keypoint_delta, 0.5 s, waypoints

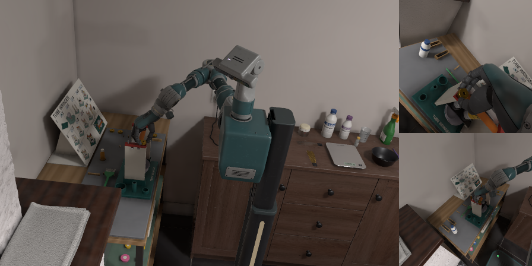R -140 933 1417, 1 100 1, -96 1 -27, 18, tips 13 30 124, 23 63 125, 6 64 125, -10 43 56, -22 42 51. Base. Camera 1194, 5 52 85, 99 -10 0

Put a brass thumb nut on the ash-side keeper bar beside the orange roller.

R498500499480500473519499525t503512497i500494498m500494498r500500500l501499501 B500500500
